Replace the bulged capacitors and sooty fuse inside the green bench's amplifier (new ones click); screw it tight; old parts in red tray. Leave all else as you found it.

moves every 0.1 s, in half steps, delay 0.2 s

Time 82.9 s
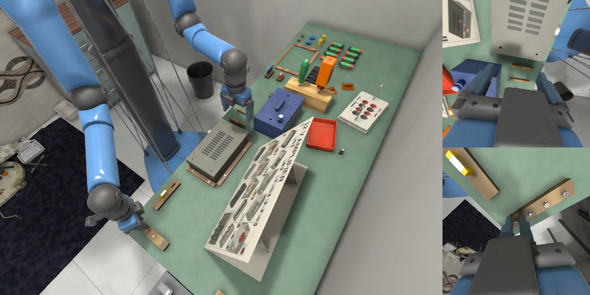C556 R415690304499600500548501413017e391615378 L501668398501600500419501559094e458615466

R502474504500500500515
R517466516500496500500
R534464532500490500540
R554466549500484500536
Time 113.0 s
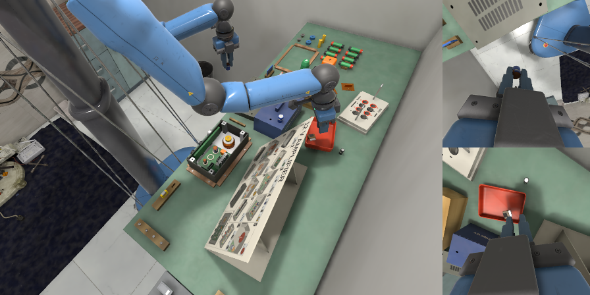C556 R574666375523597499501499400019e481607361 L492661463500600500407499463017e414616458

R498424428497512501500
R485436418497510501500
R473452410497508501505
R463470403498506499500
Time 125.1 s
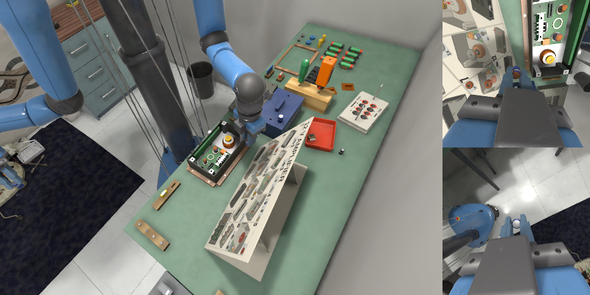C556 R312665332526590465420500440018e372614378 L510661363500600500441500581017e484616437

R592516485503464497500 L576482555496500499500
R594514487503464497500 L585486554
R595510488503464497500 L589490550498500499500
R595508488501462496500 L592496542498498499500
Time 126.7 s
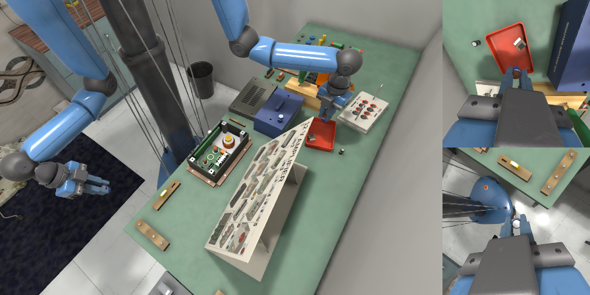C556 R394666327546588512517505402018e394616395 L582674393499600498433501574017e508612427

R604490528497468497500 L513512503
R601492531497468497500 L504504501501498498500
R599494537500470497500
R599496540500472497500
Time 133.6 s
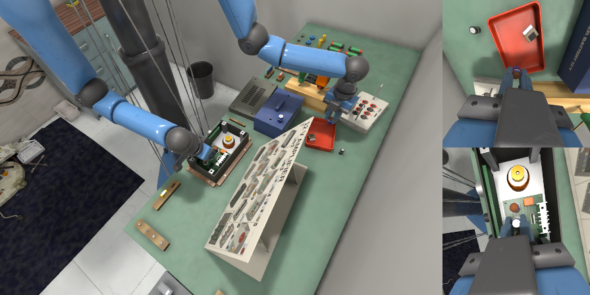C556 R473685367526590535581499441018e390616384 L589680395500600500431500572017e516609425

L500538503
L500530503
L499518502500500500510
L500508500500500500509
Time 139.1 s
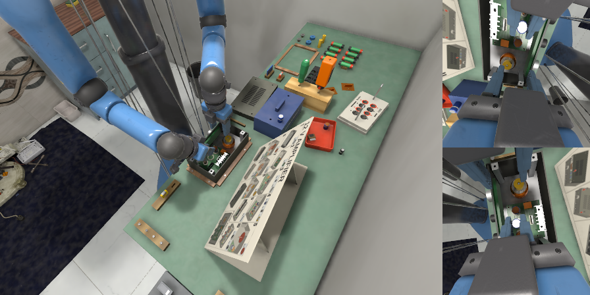C556 R473678367534582546581499441018e389616385 L484671383500600500419500558050e483613463

hold
R502508501503500500500
R502516501504500498500
R500522500504500498500
R500522500504500498500
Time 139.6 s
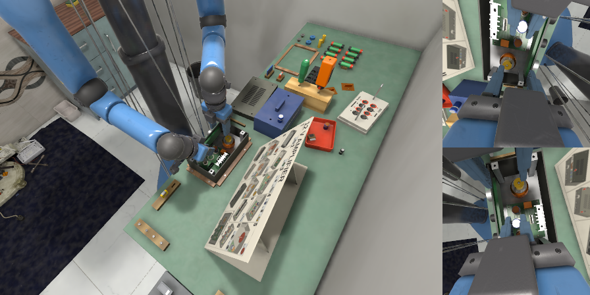C556 R473679367534582546581500441018e389616385 L484671383500600500419500558050e483613463

R500520500
R500516500
R499512502
R499510502
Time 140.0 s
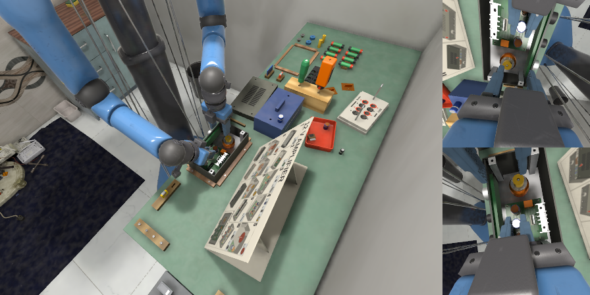C556 R473683367535580549581500441018e390616384 L484671383500600500419500558050e483613463

R500506500
hold
hold
hold
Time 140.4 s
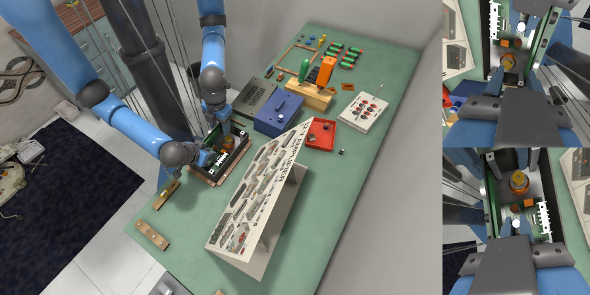C556 R473686367535580549581500441018e391616384 L484671384500600500419500558050e483613463

R500504500
R502510501
R502512501
R500516503500500500500 L500500500
hold
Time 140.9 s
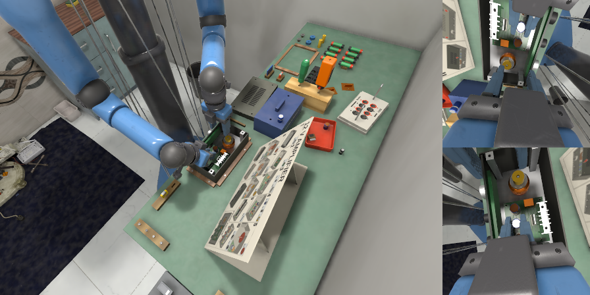C556 R474686367535580549581500441018e391616383 L484671384500600500419500558050e483613463

hold
hold
R502512501 L501500498
R500508500
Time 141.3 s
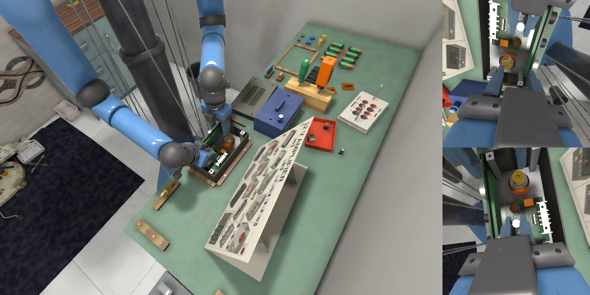C556 R473686367536579549581500441018e391616383 L483671384500600500419500558050e483613463

R500502500
R500498500
hold
hold
hold
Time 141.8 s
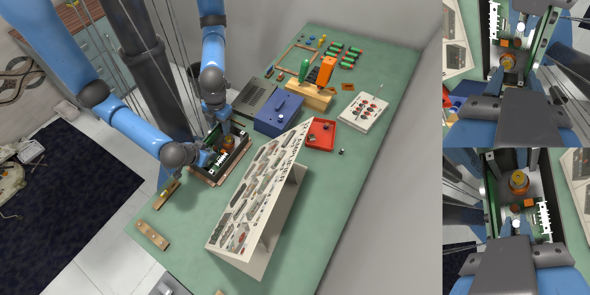C556 R474686367535580549581500441018e391616384 L484671384500600500419500558050e483613463

R500498500499500502510
R500498500499500502507
hold
hold
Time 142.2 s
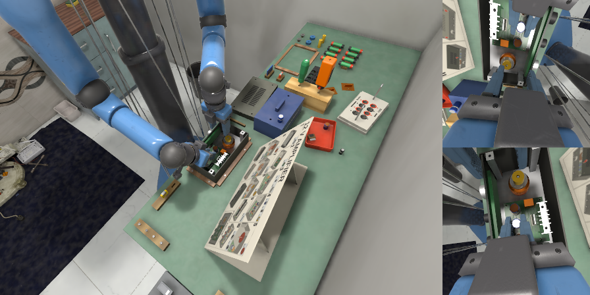C556 R474686367535580549581500441018e391616384 L484671384500600500419500558050e483613463

hold
R498500499
hold
hold
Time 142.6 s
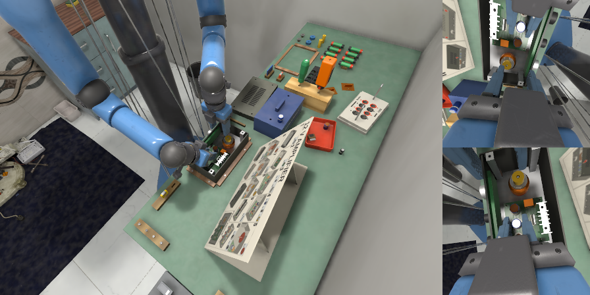C556 R474686367535580549581500441025e391616384 L484671384500600500419500558050e483613463

hold
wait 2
R500484500
R500468500 L498500499500500500489
R499448502 L495504491
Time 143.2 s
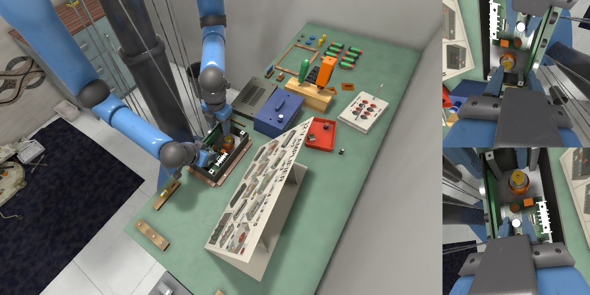C556 R473686367535580549581500441025e391616384 L484671384500600500419500558050e483613463

R496434499 L488508480500500500477
R480438483493500505500 L478512464
R461450465485500511500 L473516452
R444470449478498518500 L477514458499502502500
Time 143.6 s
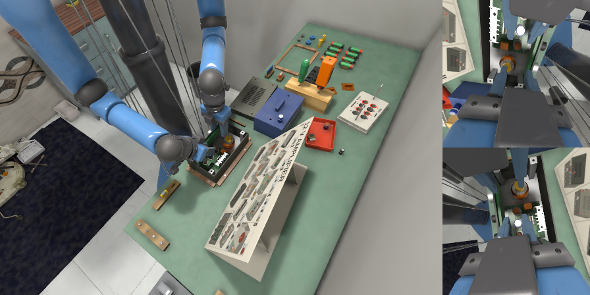C556 R473675367535580548581500441025e389616385 L482672381500600500419500558032e483614461

R431488436472498521497 L486510473
R425504433471498523500 L492504488
R422518434469500521500
R419532431469500521500 L500500500
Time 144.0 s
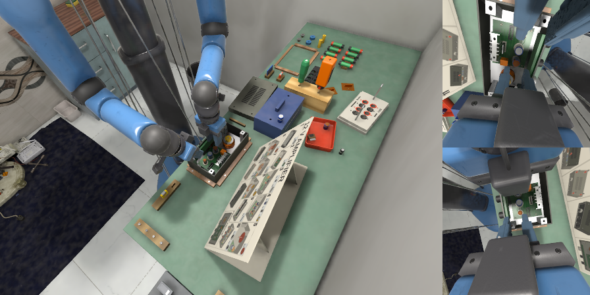C556 R462668356525590535581500442025e386616387 L478675373500600500419500559027e484615453

R419540428471500523500
R421546430472500521500
R428544436476500517500
R447534454483500512500
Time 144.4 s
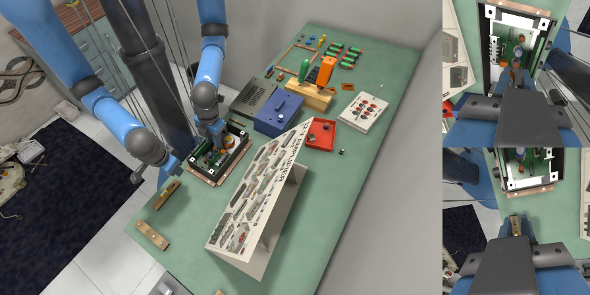C556 R445673341510598515581501441022e384616391 L477675373500600500419500559027e484615452

R467522471488500508500
R483512486
R494504495497500503500
hold
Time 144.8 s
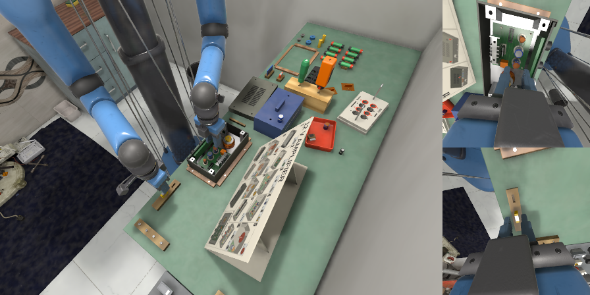C556 R433681331501600502581500441022e383616393 L477675372500600500419500559027e484615452

hold
hold
hold
hold
R498510499
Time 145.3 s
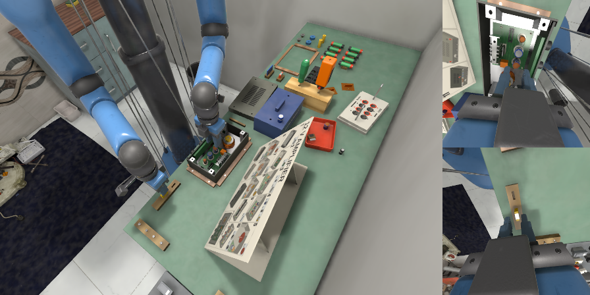C556 R432681330499600501581501441022e383616393 L477675372500600500419500559027e484615452

R498522496498500499500
R500530497
R500532497
R500528500
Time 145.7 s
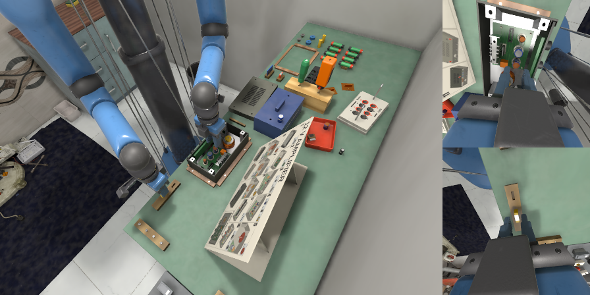C556 R432685330500600500581500441022e384616392 L477675372500600499419500559027e484615452

R500522500
hold
R500502500
R500500500500502500478
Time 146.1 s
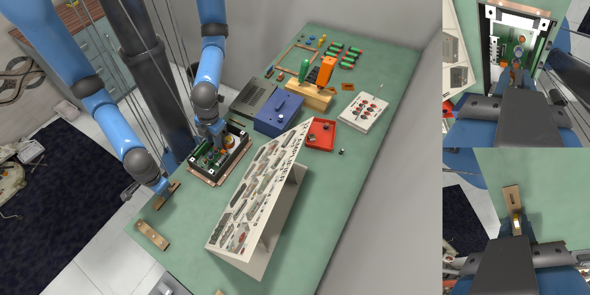C556 R432690330500600500581500441022e384616392 L477675372500600500419500559027e484615452

hold
hold
hold
hold
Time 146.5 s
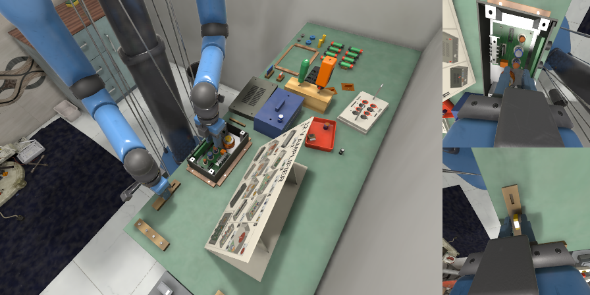C556 R432690330500600500580500440013e384616392 L477675372500600499419500559027e484615452

hold
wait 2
R500488500 L502508501
R500474500 L502520501501500498500
R500460500 L500528503
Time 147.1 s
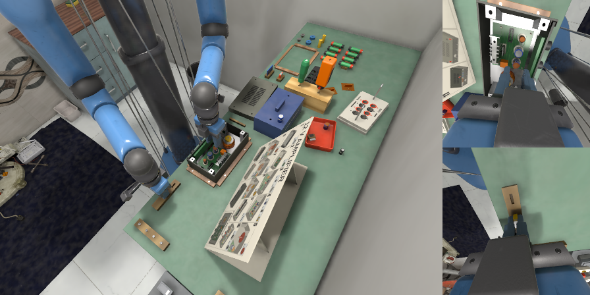C556 R432690330500600500580500440007e384616392 L477675372500600499419500559027e484615452

R500450500 L500530503
R500454500 L502528501
R499468502 L500526500
R500484500 L500522500
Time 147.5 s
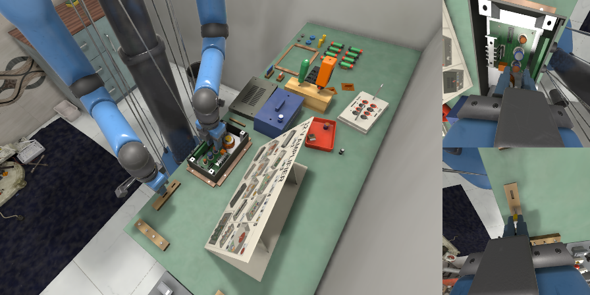C556 R432681329500600500580500440007e383616393 L478681373500600500419500559027e484615452

R500494500 L500516500
L500510500
hold
hold
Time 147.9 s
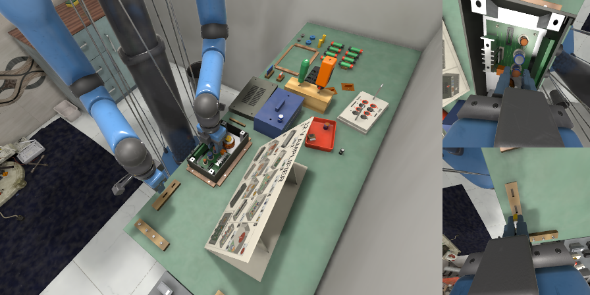C556 R432678330500600500580500440007e383616393 L478686373500600500419500559027e484615452

L500498500500500500473
hold
hold
hold
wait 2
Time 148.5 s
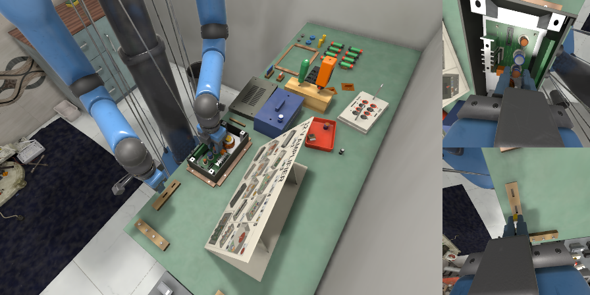C556 R432678330500600500580500440007e383616393 L478686373500600500419500559022e484615451

hold
L500498500
L500494500
L500492500
L500490500
L499494502
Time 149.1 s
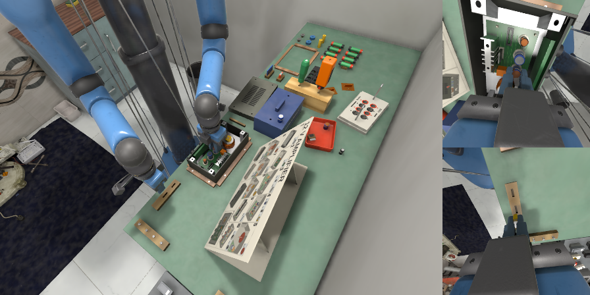C556 R432678330500600500580500440007e383616393 L478685373500600500419500559018e484615452

hold
hold
hold
R512494507 L500486500
R526488516 L500470500
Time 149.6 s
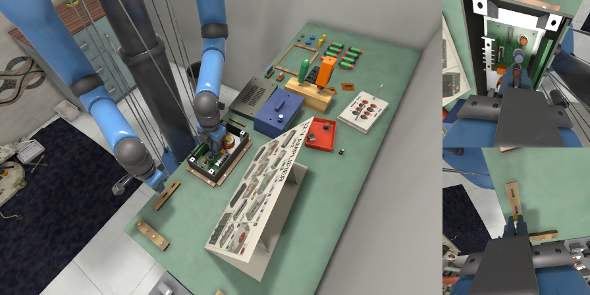C556 R432678330500600500580500440007e383616393 L478684373500600500419500559018e484615452

R547478528 L500450500
R568470540 L503438503
R580468548 L517436504
R585470551 L535442505500502500500
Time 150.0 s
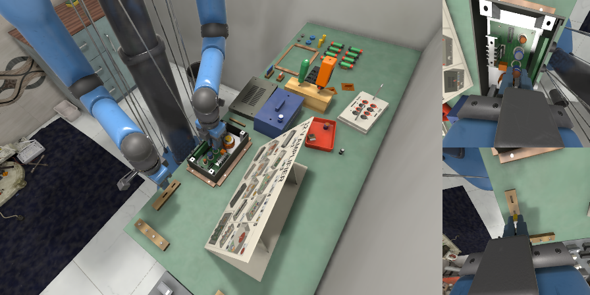C556 R437675333500600500580500440007e383616392 L478678373500600500419500559018e484615452

R586478555501498498500 L564454511498502499500
R588488557 L588466516497504497500
R584502556 L598470519497504497500
R573512552 L600470517497504497500
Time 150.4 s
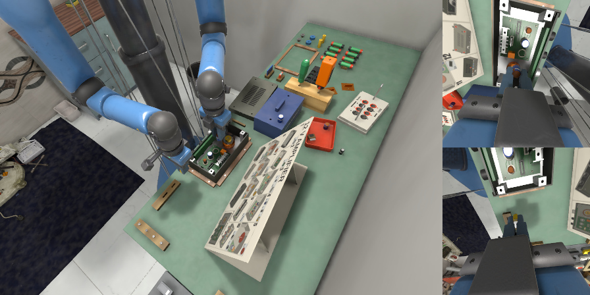C556 R455669344500600499581500441007e387616386 L485666374500600499420501560018e482615454

R554514539 L602470514498504496500
R532512524 L604472513500506497500
R515508510 L604476513500506497500
R506502502 L604482513500506497500
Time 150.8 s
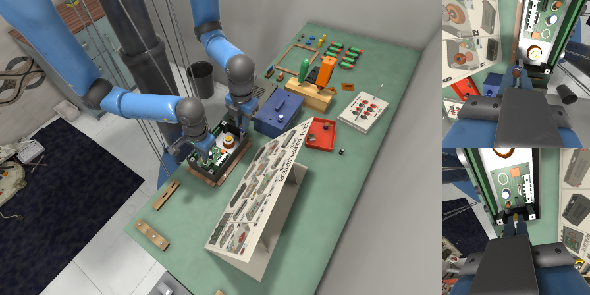C556 R471671355500600500581500441007e396616382 L507659378501600497422503562018e477615453

R502500501 L605490514500506497500
L607498515501506498500
L607508518501504498500
L606520519501504498500
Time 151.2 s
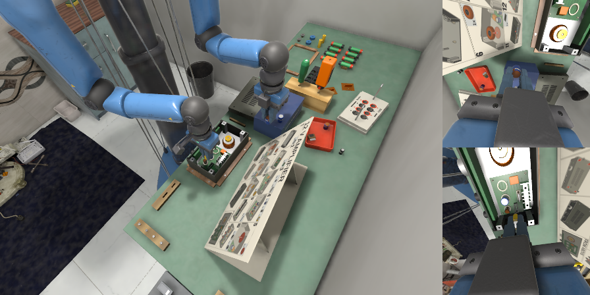C556 R473672356500600500581500441007e397616382 L530655381501600496425504566018e479616443

L601532518503506500500
L597542520503506500500
L592550524504504498500
L586556524504504498500
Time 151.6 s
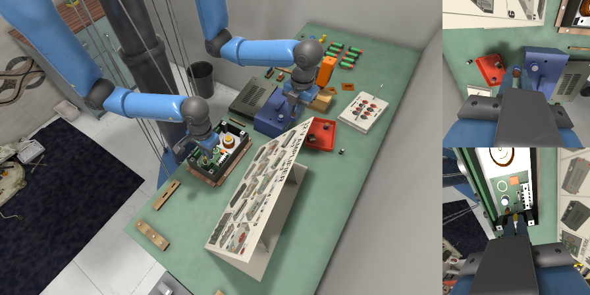C556 R473672356500600500581500441007e397616382 L552659385501600497427503569018e489616434

L581560525503504500500
L572560523503504500500
L551546516
L531528510501502498500
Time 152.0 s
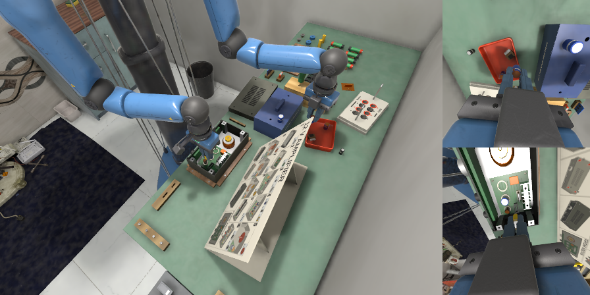C556 R473672356500600500581500441007e397616382 L571671390500600499429500571018e501614429

L515514504
hold
hold
hold
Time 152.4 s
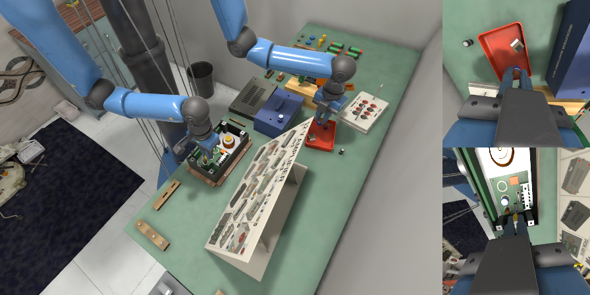C556 R473672356500600500581500441007e397616382 L579678393500600500431500572018e507612427

hold
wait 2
R498512499 L500500500
R498524499
R498536499
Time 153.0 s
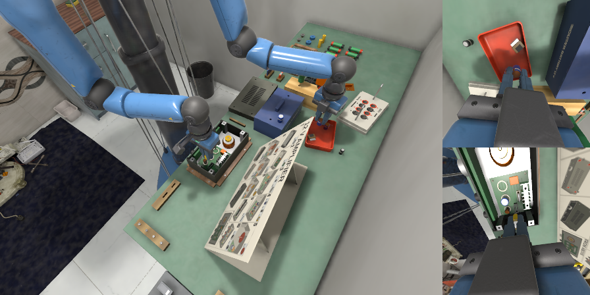C556 R473672356500600500581500441007e397616382 L579678393500600500431500572018e507612427

R501544498500502500500
R501542498
R500534500
R500528500
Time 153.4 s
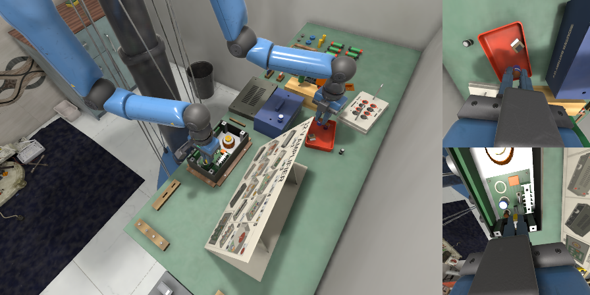C556 R473680356500600500581500441007e397616382 L579678393500600500431500572018e507612427

R499522502
R499516502
R500518500
R500522500
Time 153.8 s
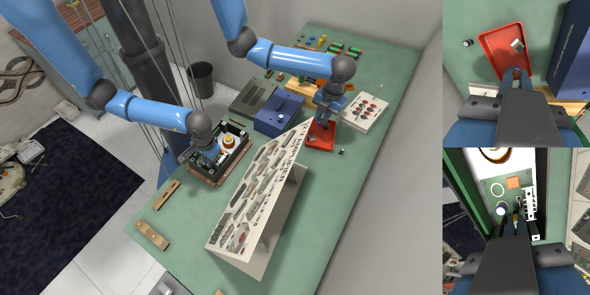C556 R473686356500600500580500440007e398616382 L579678393500600500431500572018e507612427

R500524500
hold
R500518500
hold
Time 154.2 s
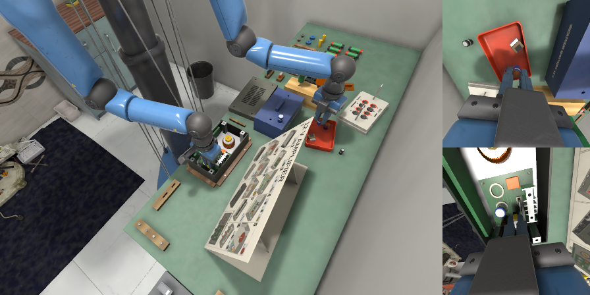C556 R473687356500600500580500440007e399616381 L579678393500600500431500572018e507612427

hold
R500512500
R500508500
R500502500
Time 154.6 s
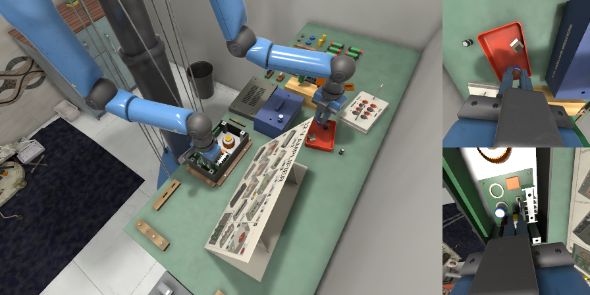C556 R473687356500600500580500440007e399616381 L579678393500600500431500572018e507612427

R500498500
hold
hold
R500498500500500500510
